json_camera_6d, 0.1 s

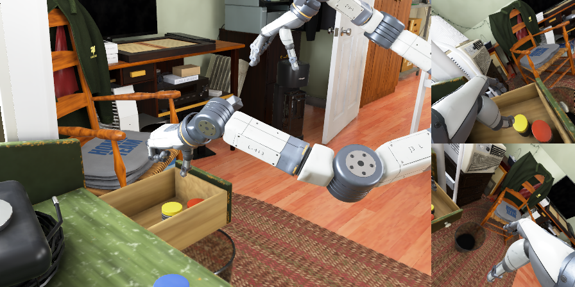R 153 -210 1096, -1 93 38, -87 -19 45, 96, tips 15 -12 123, 21 106 124, 4 106 125, -13 107 122, -28 104 102. L -101 45 937, -12 75 65, 80 46 -38, 57, tips 15 -10 124, 24 -83 126, 7 -83 125, -10 -40 66, -21 -39 59. Camera 1217, 1 -93 -38
{"right": {"position": [0.153, -0.210, 1.096], "rotation": [-0.487, 0.326, -0.811, -0.874, -0.189, 0.449], "gripper": 0.096, "thumb": [0.015, -0.012, 0.123], "index": [0.021, 0.106, 0.124], "middle": [0.004, 0.106, 0.125], "ring": [-0.013, 0.107, 0.122], "little": [-0.028, 0.104, 0.102]}, "left": {"position": [-0.101, 0.045, 0.937], "rotation": [0.586, -0.473, 0.658, 0.801, 0.462, -0.382], "gripper": 0.057, "thumb": [0.015, -0.010, 0.124], "index": [0.024, -0.083, 0.126], "middle": [0.007, -0.083, 0.125], "ring": [-0.010, -0.040, 0.066], "little": [-0.021, -0.039, 0.059]}}

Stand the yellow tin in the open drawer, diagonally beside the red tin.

{"done": true}
